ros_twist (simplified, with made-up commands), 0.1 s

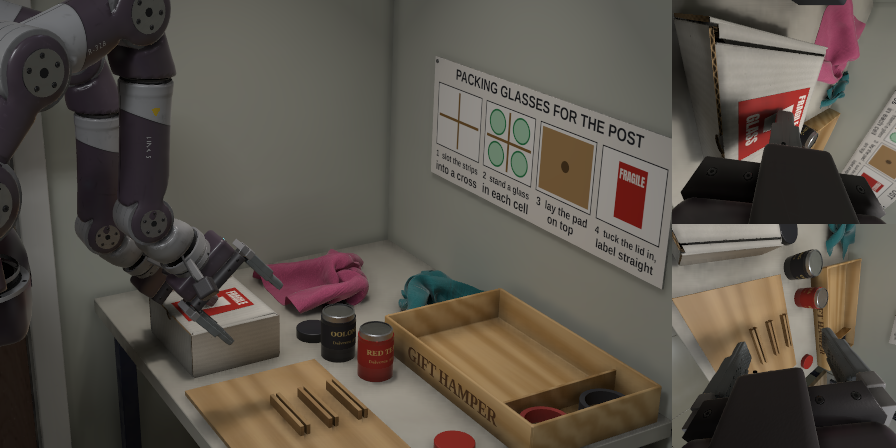R 448 -98 163, 67 2 -75, 75 -1 67, 94. L 473 114 88, 75 0 -66, 66 0 75, 0. Base. Camera -139 -1389 838, 46 81 -36, 87 -49 1

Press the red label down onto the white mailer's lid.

right_twist: {linear: {x: 0.000, y: 0.000, z: 0.000}, angular: {x: 0.00, y: 0.00, z: 0.00}}
right_gripper: {position: 0.094}
left_twist: {linear: {x: 0.001, y: -0.001, z: 0.006}, angular: {x: 0.00, y: 0.00, z: 0.00}}
left_gripper: {position: 0.000}
cmd_vel: {linear: {x: 0.000, y: 0.000}, angular: {z: 0.00}}
